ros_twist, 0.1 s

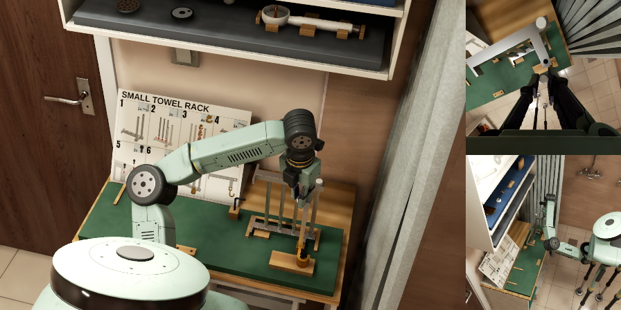R 638 -222 301, 15 -7 -99, -45 -89 0, 16. Base. Camera -354 -265 1375, 71 15 -69, 22 -97 1

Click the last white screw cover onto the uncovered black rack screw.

twist: {linear: {x: 0.028, y: -0.028, z: -0.025}, angular: {x: 0.00, y: 0.00, z: -0.04}}
gripper: {position: 0.009}
cmd_vel: {linear: {x: 0.000, y: 0.000}, angular: {z: 0.00}}
